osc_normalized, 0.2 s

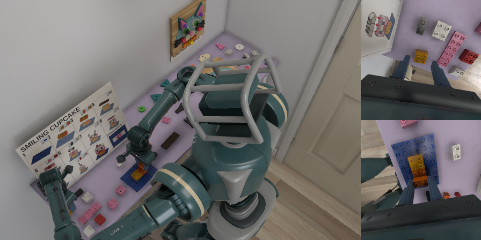R 338 115 51, 0 1 -100, 100 4 0, 30. L 426 425 50, -1 0 -100, -98 -18 1, 50. Base. Camera -244 543 1322, 39 -44 -81, -74 -67 0

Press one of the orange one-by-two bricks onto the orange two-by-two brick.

[0.001, 0.000, -0.021, 0.000, 0.000, 0.000, 1.00, 0.000, 0.000, 0.000, 0.000, 0.000, 0.000, 0.08, 0.000, 0.000, 0.000]
